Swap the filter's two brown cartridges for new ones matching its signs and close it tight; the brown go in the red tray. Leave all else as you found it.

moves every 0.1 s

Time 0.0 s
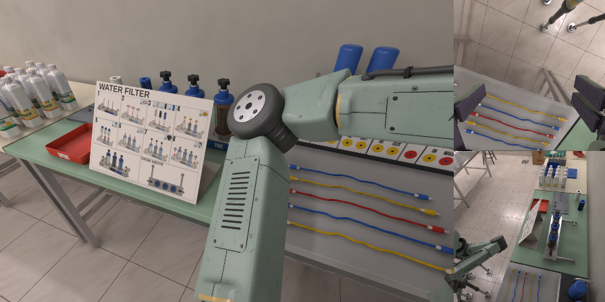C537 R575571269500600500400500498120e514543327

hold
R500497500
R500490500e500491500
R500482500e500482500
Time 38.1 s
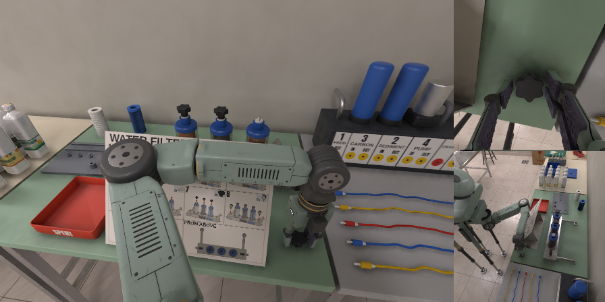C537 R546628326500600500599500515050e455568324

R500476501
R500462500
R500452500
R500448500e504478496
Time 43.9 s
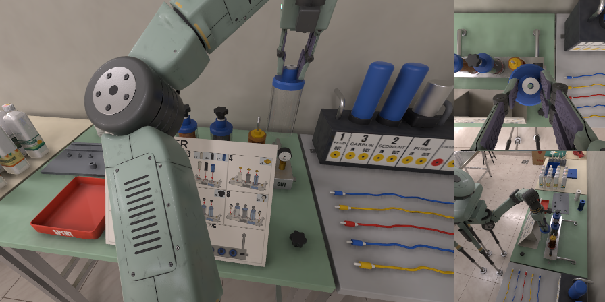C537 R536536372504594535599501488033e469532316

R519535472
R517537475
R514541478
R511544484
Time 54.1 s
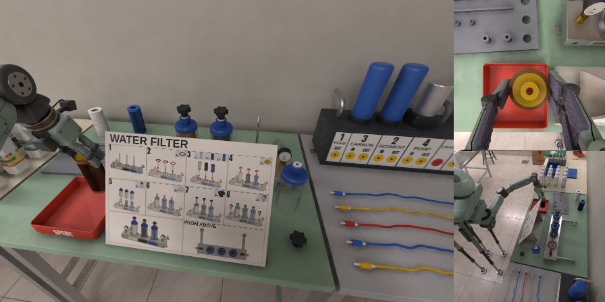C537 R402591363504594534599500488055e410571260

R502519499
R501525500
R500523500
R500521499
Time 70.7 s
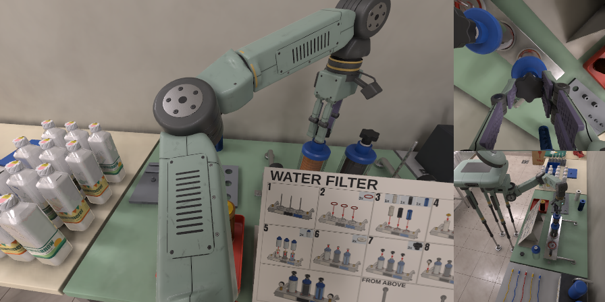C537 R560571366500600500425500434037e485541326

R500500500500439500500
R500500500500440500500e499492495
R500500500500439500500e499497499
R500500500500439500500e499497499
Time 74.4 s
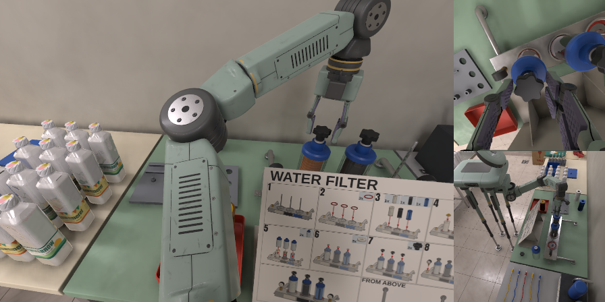C537 R560571366500600500582500443050e486545328

R500500500500558500500e500501500
R500501500500560500500e500498499
R500500500500560500500
R500499500500560500500e500501500
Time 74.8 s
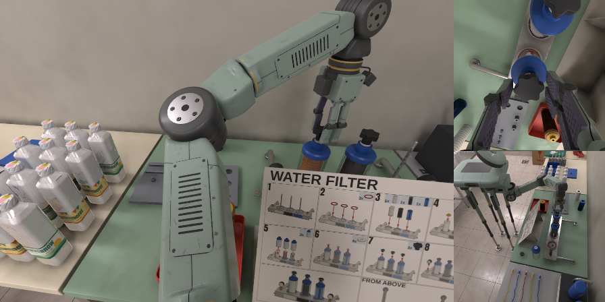C537 R559570366500600500511500401050e486545329

R500500501500559500500e499498499
R500500500500558500500
R500500500500559500500e499499499
R500501500500559500500e499498499
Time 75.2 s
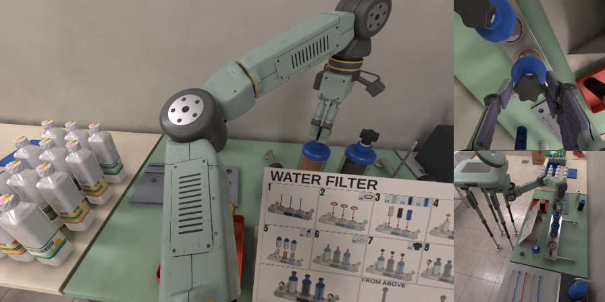C537 R560570366500600500430500429050e486545328

R500500500500558500500
R500500500499560500500e500498499
R500500500499559500500
R500499500500559500500
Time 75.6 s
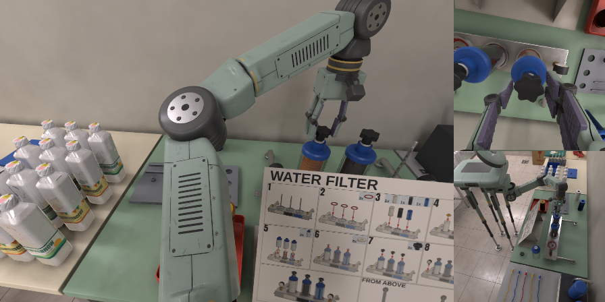C537 R559570366500600500400500508050e486545328

R500500500500558500500
R500501500500545500479
R500500500500523500500
hold
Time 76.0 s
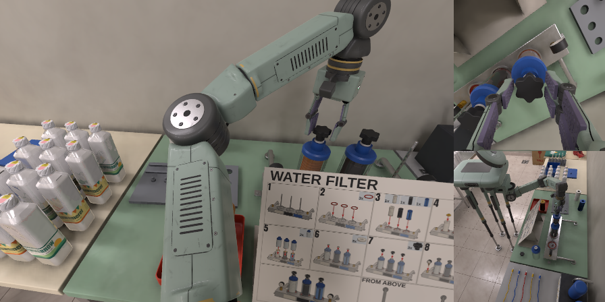C537 R559570366500600500424500565045e487548330

hold
hold
hold
hold
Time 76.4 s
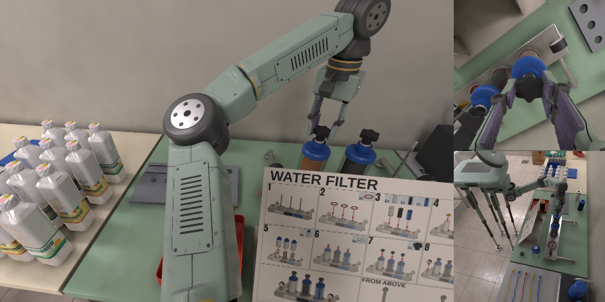C537 R559570366500600500424500565037e487548330

hold
R500500500500487500500
R500500500500463500500
R500500500500446500500
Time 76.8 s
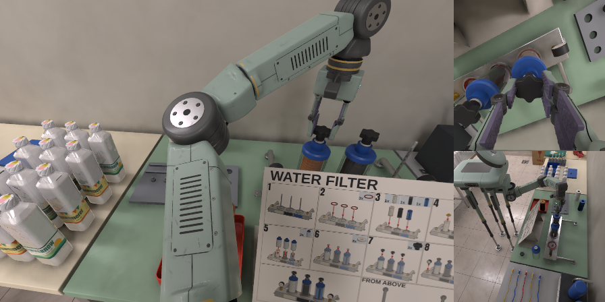C537 R559570366500600500411500545037e486547329

R500500500500439500500
R500500500500439500500
R500500500500440500500
R500500500500440500500e497485492
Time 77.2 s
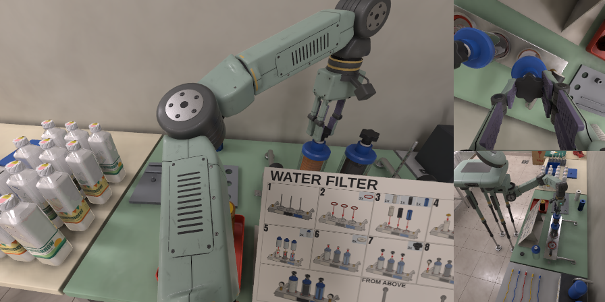C537 R559570366500600500409500458037e485543327

R500500500500440500500
R500500500500440500500
R500500500500440500500
R500500500500439500500e499494497
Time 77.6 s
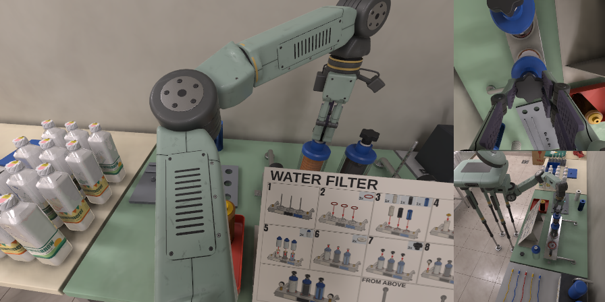C537 R560570366500600500475500403037e485536324

R500500500500439500500
R500500500500440500500e500501501
R499500499500440501500e500502501
R500500499500439500500e501503502
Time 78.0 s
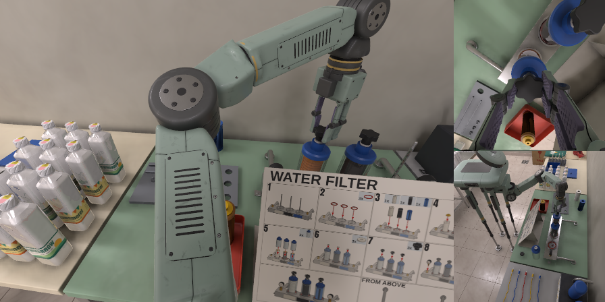C537 R560570366500600500560500420037e484536323

R500500499500439500500
R500500499500439500500e501502501
R500500499500439500500
R500500499499439500500e501500501
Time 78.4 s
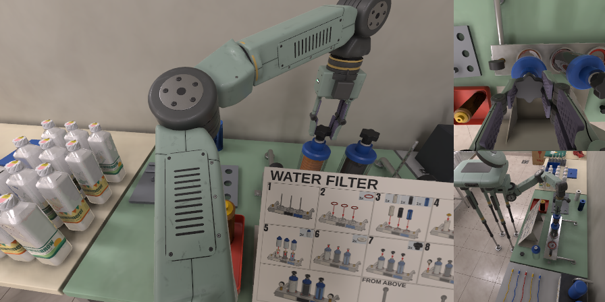C537 R560570366500600500600500497037e484535323

R500500499499439500500e500501501
R500500499500452500500
R500500499500477500500
hold
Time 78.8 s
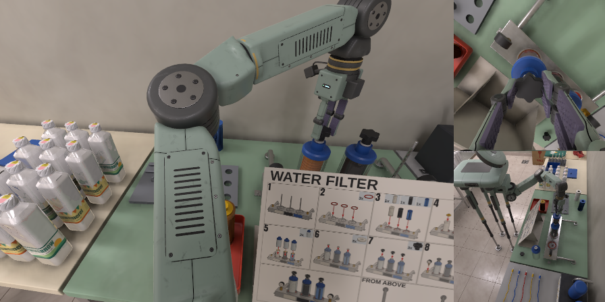C537 R559570366500600500581500559037e484535323

hold
R500500499499501500513
hold
hold
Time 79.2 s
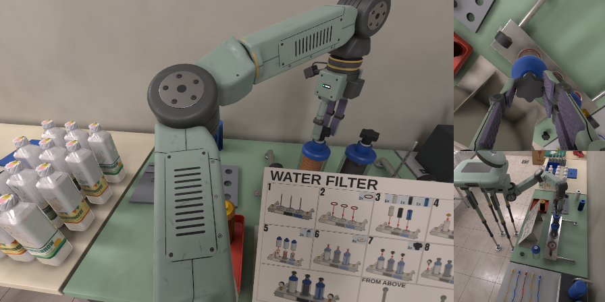C537 R559570366500600500581500559043e484535323

hold
R500500500500504500500
R500500500500523500500
R500500500500544500500
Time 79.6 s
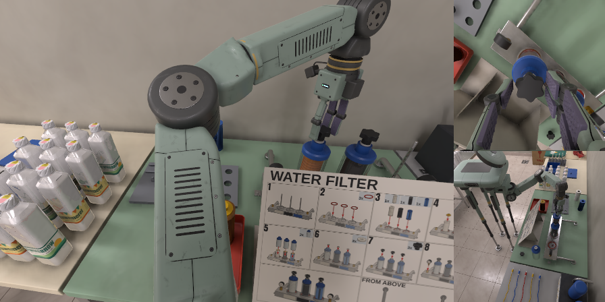C537 R559570366500600500588500548050e484536323

R500500500500554500500
R500500500500556500500
R500500500500557500500
R500500500500557500500
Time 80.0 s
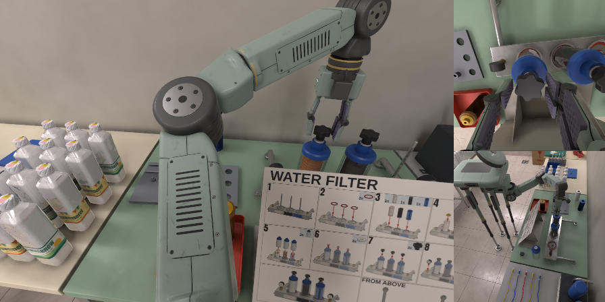C537 R559570366500600500595500468050e485541326

R501500500500556500500
R500500500500556500500
R500500500500557500500
R500501501500556500500e500502501
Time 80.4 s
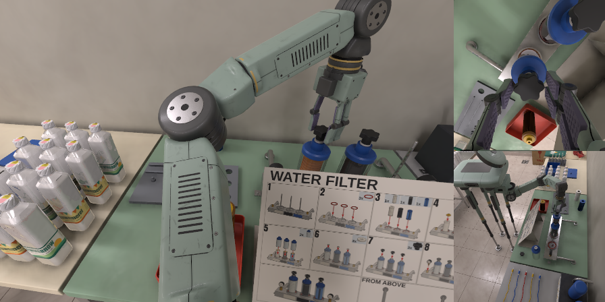C537 R559570366500600500540500408050e486545328

R501500500500556500500
R500500500500557500500e500502501
R500500500500557500500e500498499
R499500501500556500500
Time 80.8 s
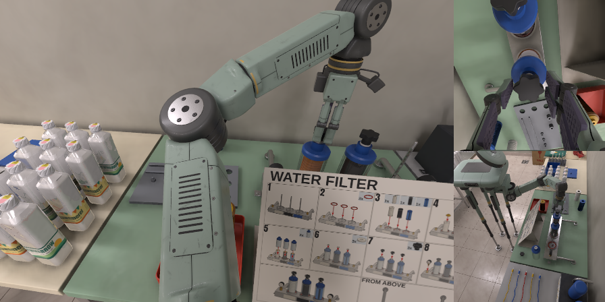C537 R560570366500600500459500409050e486545328

R500500500500556500500e500502501
R500501500500556500500e499497499
R500500500500556500500
R500499500500557500500e501503501
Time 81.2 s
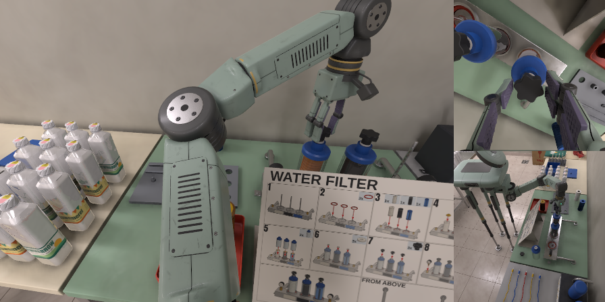C537 R559570366500600500405500469050e486545329

R500500500499556500500e500498499
R500501500500553500479
R500500500500533500500
R500500500500512500500
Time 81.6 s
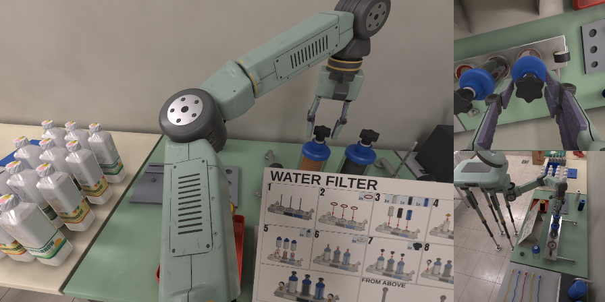C537 R559570366500600500407500537045e486546329

hold
hold
hold
hold
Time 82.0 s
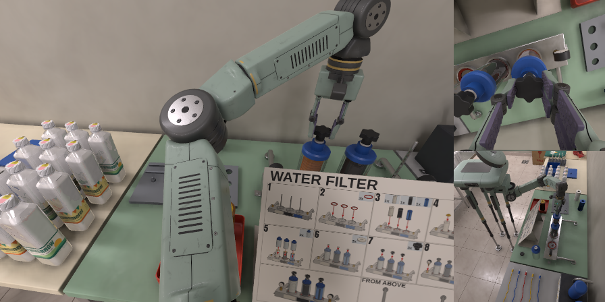C537 R559570366500600500408500539037e486546329

hold
R500500500500496500490
R500500500500476500500
R500500500500454500500
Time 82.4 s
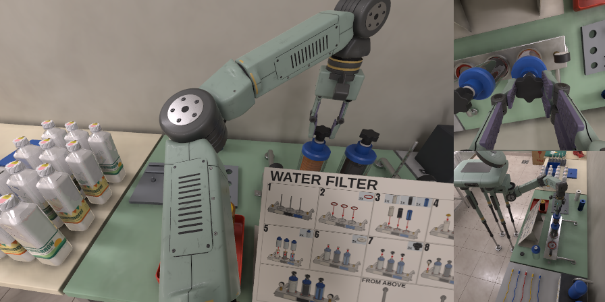C537 R559570366500600500403500525037e486545329

R500499500500443500500
R500499500500442500500
R500499500500443500500
R500499500500443500500e499484491
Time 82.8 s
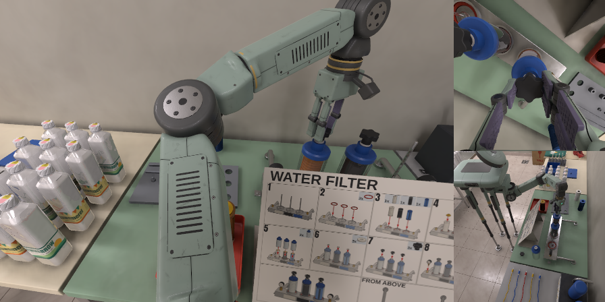C537 R559570366500600500417500445037e485541326

R500499500500441500500
R500499500500442500500
R500499500500442500500e500496498
R500499500500441500500
